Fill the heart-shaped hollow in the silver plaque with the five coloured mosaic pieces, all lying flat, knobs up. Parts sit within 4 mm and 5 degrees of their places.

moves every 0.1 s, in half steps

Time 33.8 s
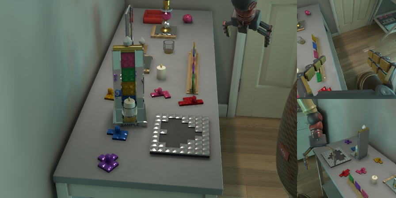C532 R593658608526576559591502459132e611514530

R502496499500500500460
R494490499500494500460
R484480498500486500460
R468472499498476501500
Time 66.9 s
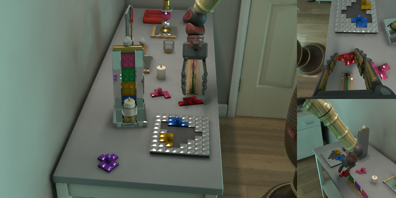C532 R544703589498587451400500504054e606560598

R504526499
R502512499
hold
hold
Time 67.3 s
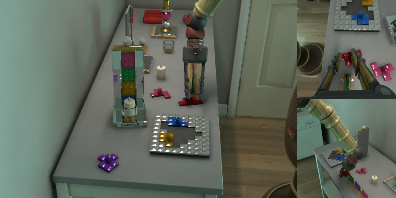C532 R544706589498587451400499504034e604562599

R503498498502500499466
hold
hold
R502498499
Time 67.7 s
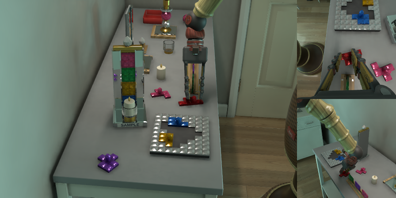C532 R544706589498587451400500504034e604562598

hold
hold
hold
hold
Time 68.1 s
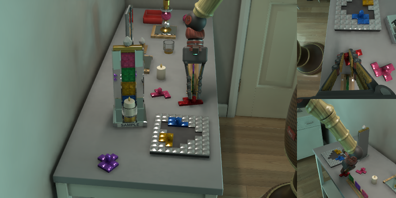C532 R544707589498587451400500504016e604562599

hold
hold
hold
hold
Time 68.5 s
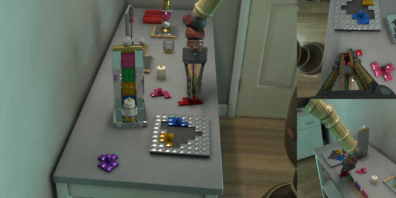C532 R544707589498587451400500504016e604562599

hold
hold
hold
R503496498
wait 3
R502468499
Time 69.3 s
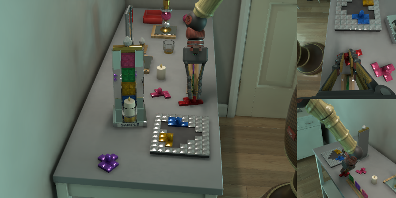C532 R544707588498587451400500504015e604562598

R501444497
R499440496500508500500
R500458488500518500500
R494464476498530501500
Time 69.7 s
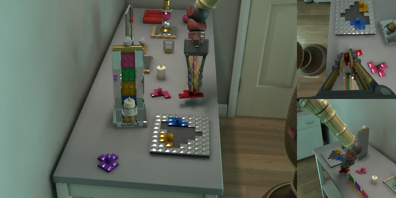C532 R544697588495587452400500509015e610556596

R490464463498536501500
R488470453500540500500
R488480448500540500500
R486488445500540500500
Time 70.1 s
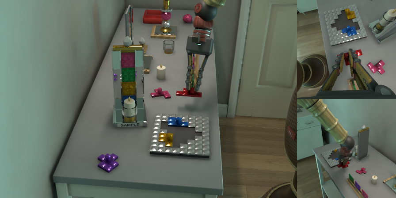C532 R541692579483587454406500535015e616550589

R487492447500542500500
R487494447500542500500
R486494445499540503500
R486496445499540503500
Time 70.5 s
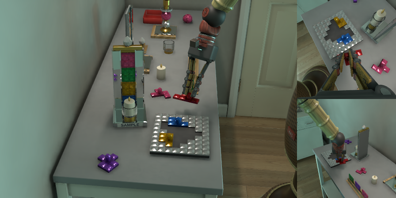C532 R538691568470587461421500561015e619547581

R487496447500540500500
R487496447500540500500
R484494446500540500500
R486494445500542500500
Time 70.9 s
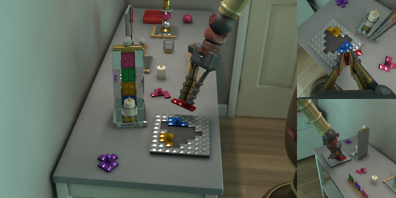C532 R535691557460587471441500581015e622545573

R487494447500542500500
R487496447499540503500
R487496447499540503500
R487494447500540500500
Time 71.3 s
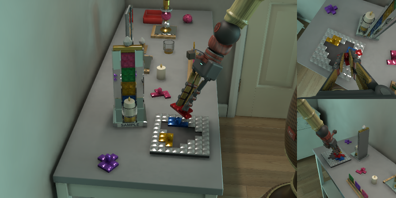C532 R531691546453587484467500594015e624545563

R488496448500540500500
R485498448500540500500
R488496448498540501500
R486496449499540503500
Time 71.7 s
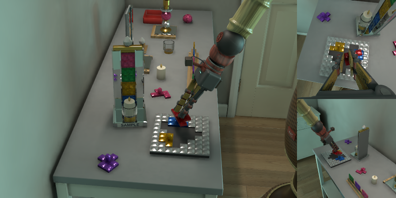C532 R528691535451587498495500600015e622546553

R486500449501540502500
R487504451500538500500
R489510457500536500500
R492512469498528501500
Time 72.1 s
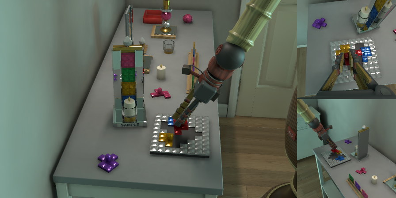C532 R526692525452587512522499597015e619550543

R496508483498518501500
R501502494498508501500
hold
R501498502
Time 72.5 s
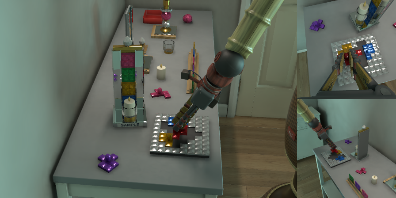C532 R525694522453587515531500595015e617552540

R501498502500500500500
hold
R504504502
R505516504
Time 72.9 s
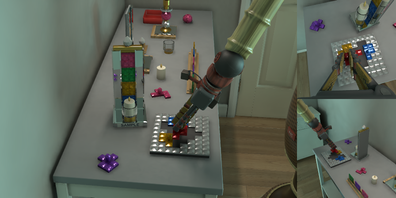C532 R525694522453587515531500595015e617552539

R505526504498500501500
R502530503
R502524503
R502518503
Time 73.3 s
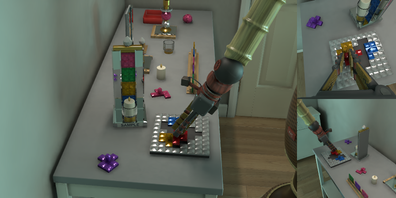C532 R525701522453587515531500595015e614556538

R503510501
R504508502
R503506501
R500504500
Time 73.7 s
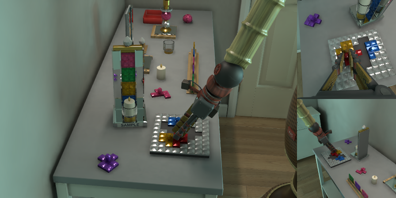C532 R526703522453587515531500595015e613557538

R501502497
hold
hold
R503500501499500498512
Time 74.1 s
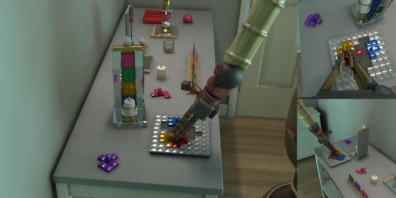C532 R525704522453587515531500595015e612558537

hold
hold
hold
hold
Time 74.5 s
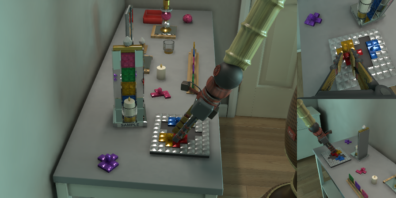C532 R525704521453587515531500595028e612558537

hold
R501494504
R502470503
R502446506501502502533
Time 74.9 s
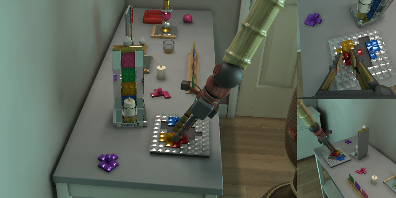C532 R525702522454587515531500595028e613557538

R499440520501508502500
R497454543500518500500
R493472574500528500500
R491484596501534502500
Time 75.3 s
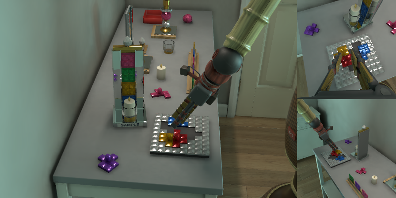C532 R524693529455587520541501591035e617551542

R495492610501538502500
R499494613501538502500
R502494613501540502500
R505494614503540501500
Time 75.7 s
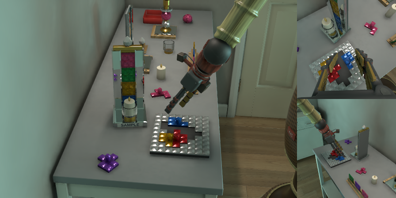C532 R524692552461587531564501577061e615551549

R505494614503540501500
R505496611503538501500
R504496612503538501500
R501498612503538501500
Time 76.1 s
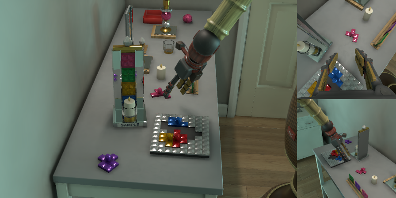C532 R524692574471586541582500557061e611552557

R494498611501540502500
R483498606501540502500
R460502588503538501500
R444510565502534499500
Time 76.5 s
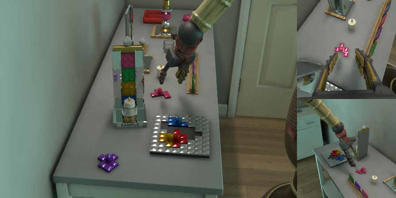C532 R520692595483586548594500533061e604557565

R446516538502526499500
R464516521501516502500
R484508508502508503500
hold
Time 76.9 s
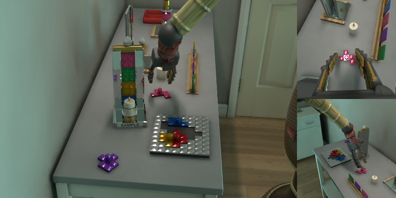C532 R512696601490586550598500519061e596565568

hold
R502496499500498500500
hold
hold
